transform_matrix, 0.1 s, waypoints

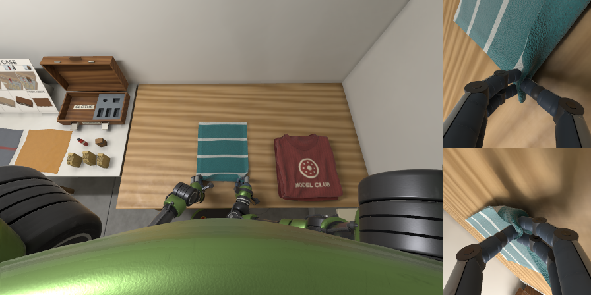R 312 -99 40, 68 1 -73, -64 50 -58, 0, tips 0 -7 145, 12 9 146, -12 5 146. L 314 110 42, 68 0 -74, -67 -41 -62, 0, tips 0 12 144, 12 -3 147, -12 -4 147. Base. Head 0 68. Camera 88 0 1025, 38 0 -93, 0 -100 0
right matrix: -0.365 -0.638 0.679 0.312 -0.865 0.501 0.006 -0.099 -0.344 -0.585 -0.734 0.040; gripper: 0.000; thumb: 0.000 -0.007 0.145; index: 0.012 0.009 0.146; middle: -0.012 0.005 0.146
left matrix: 0.302 -0.672 0.676 0.314 -0.911 -0.413 -0.003 0.110 0.281 -0.615 -0.737 0.042; gripper: 0.000; thumb: 0.000 0.012 0.144; index: 0.012 -0.003 0.147; middle: -0.012 -0.004 0.147
base: 0.000 0.000 0.000
head: -0.001 1.185

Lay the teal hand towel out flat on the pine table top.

right matrix: -0.368 -0.642 0.673 0.297 -0.866 0.500 0.003 -0.099 -0.338 -0.582 -0.740 0.033; thumb: 0.000 0.020 0.127; index: 0.012 -0.012 0.135; middle: -0.012 -0.017 0.134
left matrix: 0.306 -0.676 0.670 0.298 -0.910 -0.414 -0.003 0.110 0.279 -0.609 -0.742 0.034; thumb: 0.000 -0.015 0.129; index: 0.012 0.022 0.133; middle: -0.012 0.018 0.134
head: -0.019 1.184
